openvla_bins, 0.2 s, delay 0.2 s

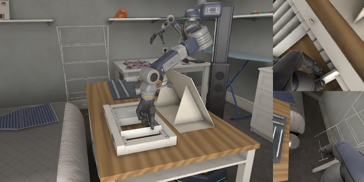R 193 -444 1855, 2 95 31, -96 -7 28, 96, tips 15 -12 123, 21 106 124, 4 106 125, -13 107 122, -28 104 102. L 68 163 907, 15 95 -26, 28 -30 -91, 1, tips 15 -39 125, 23 -54 126, 6 -56 125, -10 -43 56, -22 -42 51. Base. Camera 490, -2 -95 -31

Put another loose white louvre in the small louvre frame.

128 128 128 128 128 128 255 128 128 128 128 128 128 128 128 128 128 128 128 128 128 128 129 134 126 128 128 128 0 128 128 128 128 128 128 128 128 128 128 128 128 128 128 128 128 128 128
